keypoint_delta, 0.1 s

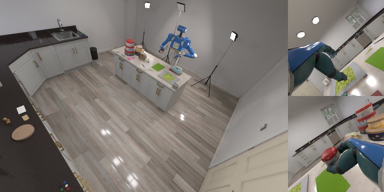R 572 1258 2702, -10 31 -95, -99 -1 10, 55, tips 15 13 124, 21 82 125, 4 82 125. L 859 1257 2434, -51 77 -39, 60 64 48, 79, tips 15 0 125, 21 -94 125, 4 -94 125. Base. Camera 1527, 9 72 69, 99 -12 0

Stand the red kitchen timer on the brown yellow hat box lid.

R494501504486500501515500498t504545486i499470493m500483496 L494498504504504501498498497t500500500i500500500m500500500 B507466499
